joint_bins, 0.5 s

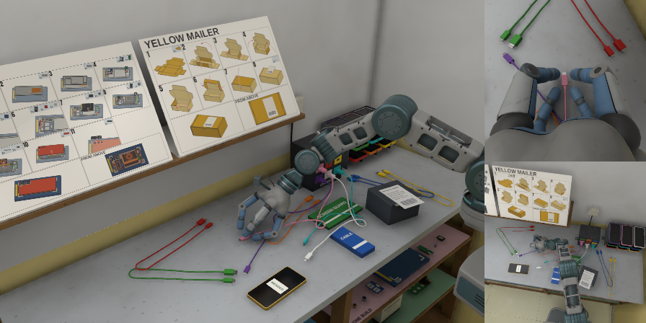R joints -10 -19 62 73 -37 13 97, 621 477 26, 6 70 -71, 68 -55 -49, 33, tips 0 -26 158, 25 0 157, 0 26 155, -25 0 154. Torso joints 578. Base. Camera -368 1014 854, 78 -41 -47, -47 -88 -1

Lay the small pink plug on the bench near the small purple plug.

130 126 118 135 127 131 130 70 128 128 128 128 128 128 128 128 130 128 128 130 128 128 128 128
